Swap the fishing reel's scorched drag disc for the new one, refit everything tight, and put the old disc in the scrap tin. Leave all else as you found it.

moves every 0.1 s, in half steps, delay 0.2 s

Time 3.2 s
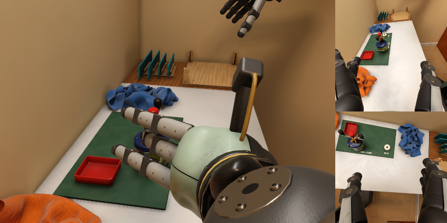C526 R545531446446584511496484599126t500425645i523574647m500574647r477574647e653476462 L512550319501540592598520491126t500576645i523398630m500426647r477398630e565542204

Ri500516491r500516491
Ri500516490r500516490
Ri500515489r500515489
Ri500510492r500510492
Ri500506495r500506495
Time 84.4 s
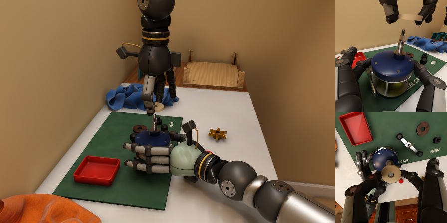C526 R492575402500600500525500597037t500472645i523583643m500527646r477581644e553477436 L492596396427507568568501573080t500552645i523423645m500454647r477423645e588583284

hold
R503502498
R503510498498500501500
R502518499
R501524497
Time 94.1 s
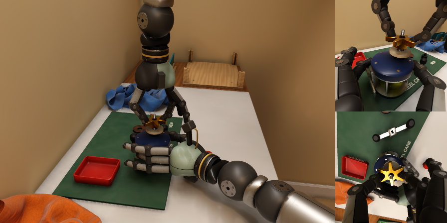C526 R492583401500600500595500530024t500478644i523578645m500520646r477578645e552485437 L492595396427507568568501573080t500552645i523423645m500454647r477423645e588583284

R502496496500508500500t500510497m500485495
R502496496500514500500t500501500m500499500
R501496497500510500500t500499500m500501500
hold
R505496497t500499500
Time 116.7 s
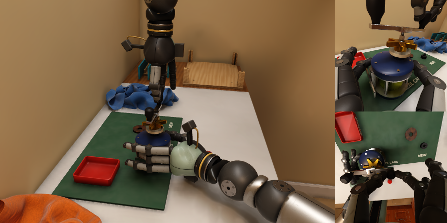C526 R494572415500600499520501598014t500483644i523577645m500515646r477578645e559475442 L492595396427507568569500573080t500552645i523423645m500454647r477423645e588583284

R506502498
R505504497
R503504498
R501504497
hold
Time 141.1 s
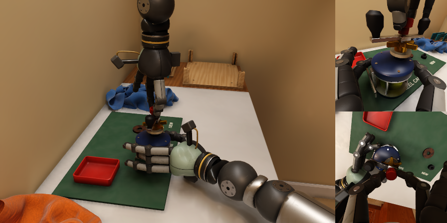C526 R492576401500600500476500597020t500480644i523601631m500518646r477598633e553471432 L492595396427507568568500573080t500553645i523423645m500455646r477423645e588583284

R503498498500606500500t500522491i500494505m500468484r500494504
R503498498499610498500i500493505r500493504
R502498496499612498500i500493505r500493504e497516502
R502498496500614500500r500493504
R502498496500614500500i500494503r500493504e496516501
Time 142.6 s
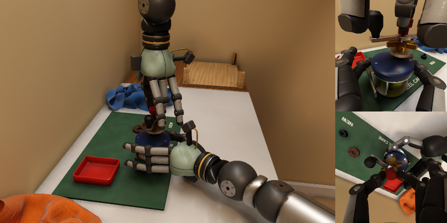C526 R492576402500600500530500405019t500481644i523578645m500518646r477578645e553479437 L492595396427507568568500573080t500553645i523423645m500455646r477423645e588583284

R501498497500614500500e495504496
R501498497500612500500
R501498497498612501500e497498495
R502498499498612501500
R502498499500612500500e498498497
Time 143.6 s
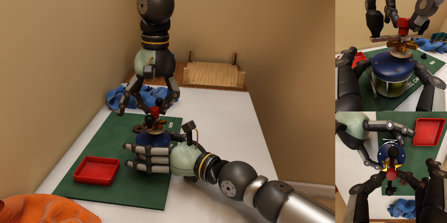C526 R492576401500600500403500523019t500481644i523578645m500518646r477578645e552482437 L492595396427507568568500573080t500553645i523423645m500455646r477423645e588583284

R502498499500528500500
Rt500500499m500501500
Rt500499500
R501494497501498502500t500497500m500504500
R502480496501490502500t500494500i500511494m500506500r500511494e500480493
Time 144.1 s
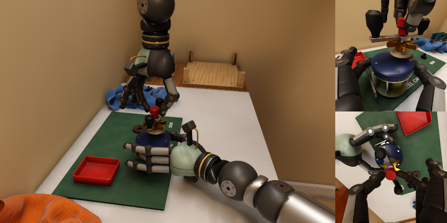C526 R492576401500600499412500548024t500478644i523578645m500520646r477578645e553483437 L492595396427507568568500573080t500553645i523423645m500455646r477423645e588583284

R503470498500468500500t500493500i500516491m500505500r500517491e502462489
R503478498500430500500t500496500i500519488
R502490496501404502500i500513491r500513491
R502498496503392501500i500509493r500509493
R501498497503390501500i500506495r500507494
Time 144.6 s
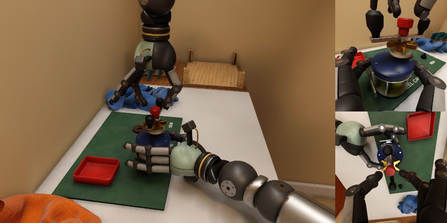C526 R492572401500600499400500503035t500472644i523596634m500525646r477595636e554476436 L492595396427507568568500573080t500553645i523423645m500455646r477423645e588583284

R501498497500388500500r500505496
R503498498500390500500
R503496498501392502500e498478487
R503496498501390502500
R503498498501390502500e495504496
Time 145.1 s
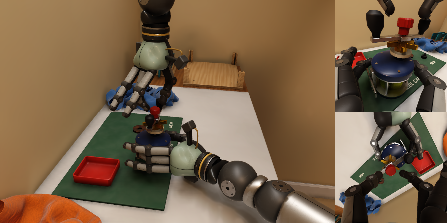C526 R492572401500600499447499415035t500472644i523602630m500525646r477603629e554471434 L492595396427507568568500573080t500553645i523423645m500455646r477423645e588583284

R502500496501390502500
R502500499503390501500e497500495
R501496497503390501500e496500493
R502496496500392500500e496504498
R503498498500388500500
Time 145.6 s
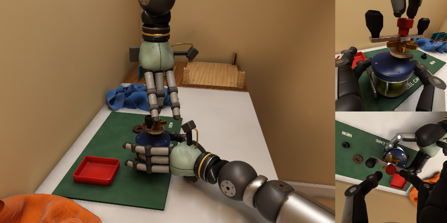C526 R492572401500600500546500411036t500472644i523602630m500525646r477602629e554471433 L492595396427507568568500573080t500553645i523423645m500455646r477423645e588583284

R502498499501388502500e495504496
R502498496501390502500
R503500498501390502500e497506499
R501498497501390502500e496504498
R502498499501390502500e496506498
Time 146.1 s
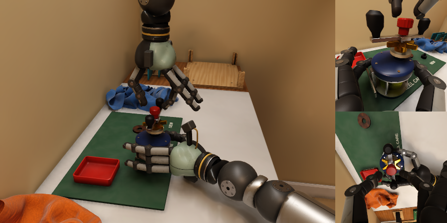C526 R492572401500600499600500495036t500472644i523602630m500525646r477602629e554470434 L492595396427507568568500573080t500553645i523423645m500455646r477423645e588583284

R502496496501390502500e498500497
R503498498503390501500e496504498
R502498496503390501500
R502498496500392500500e496504498
R502496496500392500500
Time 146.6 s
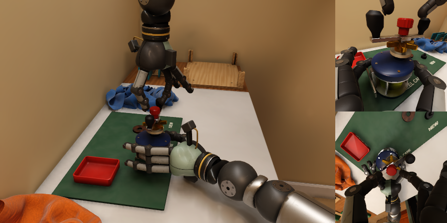C526 R492572401500600500554500584036t500472644i523602630m500525646r477602629e554470433 L492595396427507568568500573080t500553645i523423645m500455646r477423645e588583284

R502500499501392502500e498496494
R502506499501404502500t500502500m500498500
R503518498500438500500t500505500m500495500
R502522496500468500500t500509500
Rt500504500m500495500
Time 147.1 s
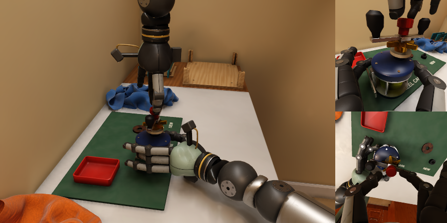C526 R492574401500600500470500595033t500473644i523602630m500524646r477602629e553470432 L492595396427507568568500573080t500553645i523423645m500455646r477423645e588583284

R502502499501498502500t500504500m500495500
Rt500504500
Rt500506498i500499501m500490496r500499501
R502498496500510500500t500513496i500494505m500481492r500496504
R502498496500534500500t500516494m500476489r500492506
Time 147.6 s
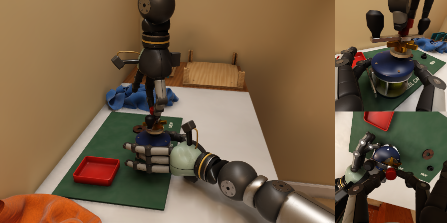C526 R492576402500600500465500594022t500479645i523602630m500519647r477602629e553470432 L492595396427507568568500573080t500553645i523423645m500455646r477423645e588583284

R502498496500562500500i500494505r500492506e496532512
R503498498499590498500t500517494i500494505m500475489r500494505
R503498498499606498500t500519492i500493505m500471486r500493504
R503498498500612500500t500521491i500493505m500468484r500493504e498514504
R502498496500610500500m500467483r500493504
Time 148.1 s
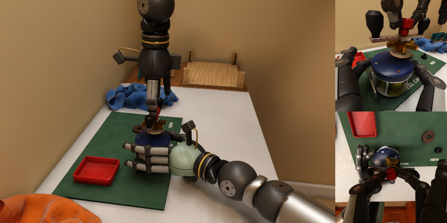C526 R492576402500600500530500596020t500481644i523593637m500518646r477593637e553477435 L492595396427507568568500573080t500553645i523423645m500455646r477423645e588583284

R502498496499612498500i500495503r500493504
R503498498499612498500r500493504e498518504
R503498498500614500500i500496502r500493504e498508501
R502498496500612500500i500496502r500494503e498498497
R502498496500612500500
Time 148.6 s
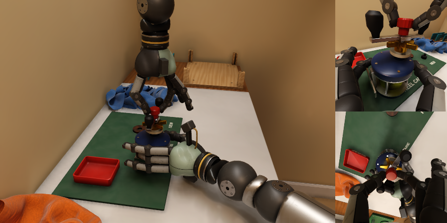C526 R492576402500600500598500522019t500481644i523586641m500518646r477582643e553480437 L492595396427507568568500573080t500553645i523423645m500455646r477423645e588583284

R501498494500612500500t500521490i500496502e497500495
R502498496500614500500
R501498494497612499500e498500497
R501498497497612499500i500497501e498498497
R499498496500612500500e498500497
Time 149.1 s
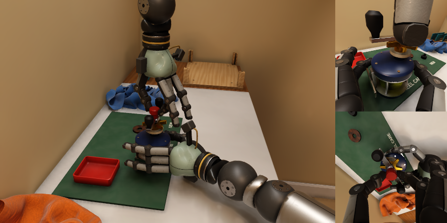C526 R492576402500600500566500425019t500481644i523581644m500518646r477578645e553480437 L492595396427507568568500573080t500553645i523423645m500455646r477423645e588583284

R499498496500612500500e497498495
R499498496500610500500t500521491i500498501
R501498497500610500500e499500498
R501498497497614499500
R501498497497614499500e498498497
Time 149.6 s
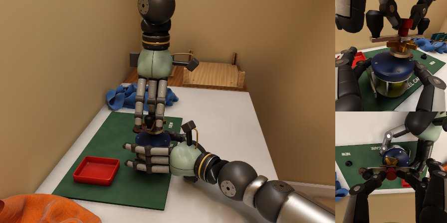C526 R493576401500600500468500405019t500481644i523578645m500518646r477578645e553480437 L492595396427507568568500573080t500553645i523423645m500455646r477423645e588583284

R500498500500612500500
R501498497500612500500e498500497
R501498497500614500500e498498497
R502498499500612500500
R502498499500604500500t500513495m500479492e497518502
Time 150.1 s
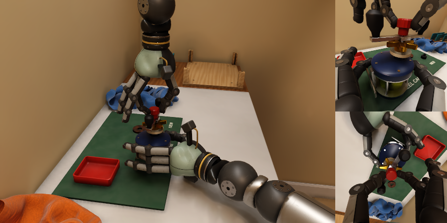C526 R492576401500600500401500483019t500481644i523577645m500518646r477578645e553480436 L492595396427507568568500573080t500553645i523423645m500455646r477423645e588583284

R502498499498586501500t500502499m500496499
R502498499498560501500t500499500m500501500
R502498499500530500500
Rt500499500
Rm500501500
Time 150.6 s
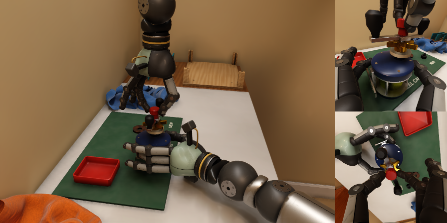C526 R492576401500600500413500548023t500479644i523577645m500520646r477578645e553483438 L492595396427507568568500573080t500553645i523423645m500455646r477423645e588583284

R502494499500496500500t500497500m500504500e498488494
R502480499500488500500t500494500i500511494m500506500r500511494e502470492
R502472496500468500500t500493500i500516491m500505500r500516491e502464489
R502478496500432500500t500496500i500520488r500519488e500470488
R502490496501402502500i500515490r500513491e498480489
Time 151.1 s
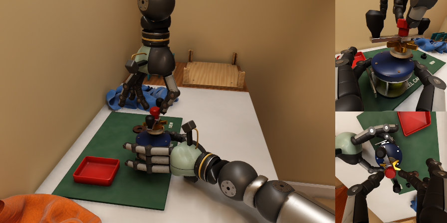C526 R492573402500600500408500538033t500474644i523585641m500525646r477586641e553478437 L492595396427507568569500573080t500553645i523423645m500455646r477423645e588583284

R502496496501392502500i500510492r500509493e498482489
R503498498503392501500r500506495
R502498499503390501500i500503497
R502498499500390500500i500504496
R502498496500390500500i500504496
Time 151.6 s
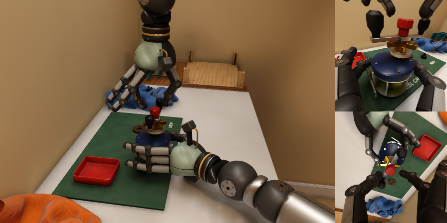C526 R492572402500600500417500444036t500472645i523599633m500526646r477601630e554473435 L492595396427507568568500573080t500553645i523423645m500455646r477423645e588583284

R502498496501388502500r500501499
R502498496501390502500e498502497
R503498498503392501500
R502498499503392501500e496506498
R501496497500390500500i500504496
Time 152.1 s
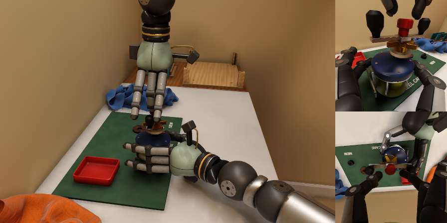C526 R492572401500600500506500400036t500472645i523598633m500526646r477602629e554470433 L492595396427507568568500573080t500553645i523423645m500455646r477423645e588583284

R503498498500390500500e497504499
R502498496501390502500
R503500498501392502500e497506499
R501496497501390502500i500504496
R502498499503390501500e496506498
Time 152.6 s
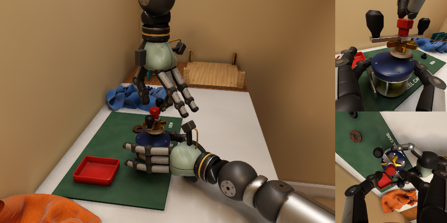C526 R492572401500600499589500455036t500472645i523598633m500526646r477603629e554471434 L492595396427507568568500573080t500553645i523423645m500455646r477423645e588583284

R502498496503390501500
R503500498500392500500e497506499
R502496496501390502500i500504496
R503498498501390502500e497504499
R502496496501390502500
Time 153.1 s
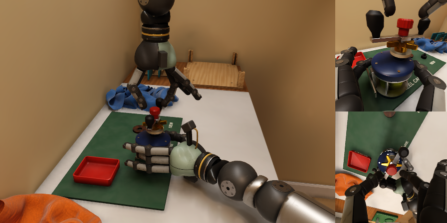C526 R492572401500600500584500554036t500472645i523598633m500526646r477603629e554470433 L492595396427507568568500573080t500553645i523423645m500455646r477423645e588583284

R502498499500390500500e496510501
R501498497501390502500
R503502498501392502500i500504496e495504496
R503504498503406501500t500502500i500505495m500498500e496506498
R503518498502436499500t500505500m500495500
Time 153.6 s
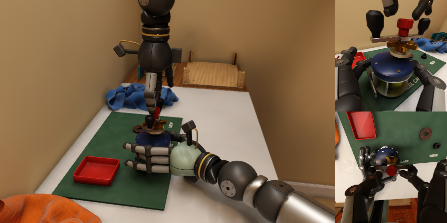C526 R492572401500600499496501600036t500472645i523597634m500526646r477603629e554471434 L492595396427507568568500573080t500553645i523423645m500455646r477423645e588583284

R501522497500468500500t500509500
R501512497t500504500m500495500
R501502497501498502500t500504500m500495500
R503498498t500504500
R503498498500500500500t500506498i500504497m500491497r500498502
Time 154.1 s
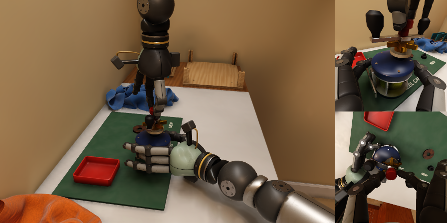C526 R492576401500600500465500594024t500478645i523598633m500520646r477603629e553472433 L492595396427507568568500573080t500553645i523423645m500455646r477423645e588583284

R503498498500510500500t500514495i500501499m500478491r500495504
R502498496500534500500t500521490i500497502m500468483r500494505
R502498496500564500500i500493505r500494505
R503498498499588498500t500522490i500494505m500468483r500494505
R503498498499606498500i500493505r500494505
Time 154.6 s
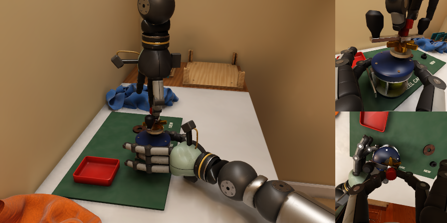C526 R492576401500600500490500600019t500481644i523596635m500518646r477597633e553474434 L492595396427507568568500573080t500553645i523423645m500455646r477423645e588583284

R503498498500612500500i500493504m500468484r500493505
R502498496500610500500i500494504r500493504
R502498496498612501500i500494504r500494504e498516504
R502498496498614501500t500521491i500493504r500494503e499500498
R502498496499612498500i500496502r500494503
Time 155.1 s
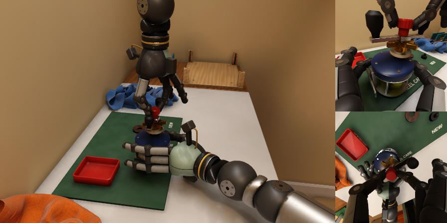C526 R492576402500600500581500559019t500481644i523587641m500518646r477588640e553480437 L492595396427507568568500573080t500553645i523423645m500455646r477423645e588583284

R502498496499612498500e497500495
R502498496500612500500i500498501r500495502
R502498496500612500500r500495502e498498497
R502498496500612500500
R501498494500612500500e495506496
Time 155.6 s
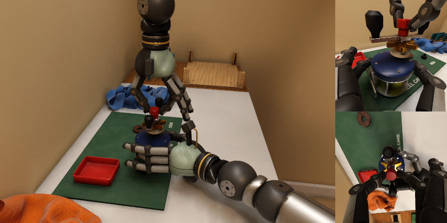C526 R492576402500600500591500459019t500481644i523582644m500518646r477580644e553480437 L492595396427507568568500573080t500553645i523423645m500455646r477423645e588583284

R501498497498612501500e498498497
R501498497498612501500
R501498497499614498500e497500495
R501498497499612498500
R499498496500612500500e498498497
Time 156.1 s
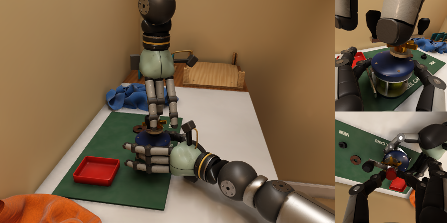C526 R493576402500600500509500400019t500481644i523581644m500518646r477578645e553480437 L492595396427507568568500573080t500553645i523423645m500455646r477423645e588583284

R499498498500612500500e498498497
R501498497500614500500e498500497
R502498499500612500500e499500498
R500498500498612501500e497506499
R499498498498612501500e499500498
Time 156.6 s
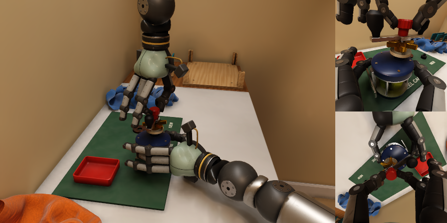C526 R493576401500600500417500444019t500481644i523581644m500518646r477578645e553480436 L492595396427507568568500573080t500553645i523423645m500455646r477423645e588583284

R502498499500614500500
R503498498500604500500t500513495m500480492e499512503
R502498499500586500500t500502499m500496499
R502498499500558500500t500499500m500501500
R502498499500530500500
